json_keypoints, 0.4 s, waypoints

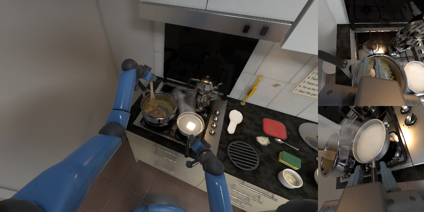R 463 -197 200, 82 8 -57, -32 -76 -56, 42. L 786 37 366, 53 -45 -72, -64 -77 0, 14. Base. Head 0 50. Camera 108 0 911, 64 0 -77, 0 -100 0
{"right": {"points": [365.4, -205.8, 269.1, 473.5, -172.9, 218.0, 453.3, -220.3, 182.9]}, "left": {"points": [722.1, 90.4, 451.9, 775.3, 23.7, 365.8, 796.9, 49.5, 365.7]}, "base": [0.0, 0.0, 0.000], "head": [0.001, 0.872]}

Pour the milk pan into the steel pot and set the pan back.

{"right": {"points": [365.2, -206.2, 269.6, 473.3, -173.3, 218.5, 453.1, -220.6, 183.4]}, "left": {"points": [679.2, 108.3, 452.1, 736.8, 47.2, 365.7, 749.7, 62.7, 365.7]}, "base": [-0.2, 0.3, 0.000], "head": [0.004, 0.871]}
